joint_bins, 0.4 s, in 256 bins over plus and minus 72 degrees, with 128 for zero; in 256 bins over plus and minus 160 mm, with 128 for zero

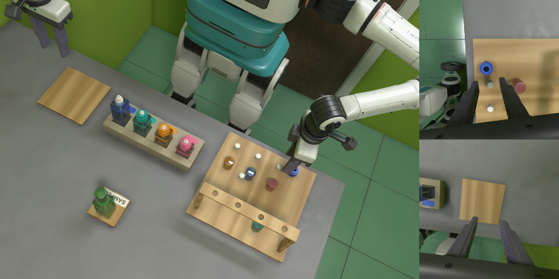R joints 91 64 -79 106 -86 101 -141, 433 -324 188, 0 0 -100, 6 -100 0, 47. L joints 92 83 -105 130 -98 79 -30, 320 338 67, 0 -1 -100, 98 20 0, 42. Torso joints 379. Base. Camera 869 256 1008, -46 -13 -88, -49 86 13

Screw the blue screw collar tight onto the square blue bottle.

128 128 128 128 128 128 128 93 123 135 127 125 125 124 154 84 128 128 128 128
